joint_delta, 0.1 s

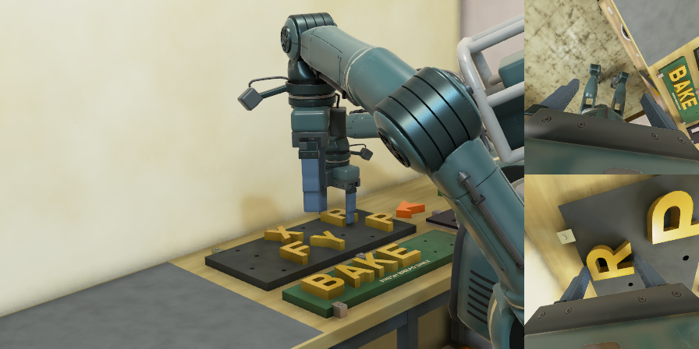R joints -30 107 12 55 114 -82 101, 367 -691 21, 2 0 -100, -75 66 -1, 78. L joints 148 14 -107 83 -35 98 -115, 352 22 294, 0 0 -100, 0 -100 0, 110. Torso joints 248. Base. Camera 261 1058 604, 15 -95 -26, -99 -14 -5

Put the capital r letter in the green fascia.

R494498501502500506500500 B500500500
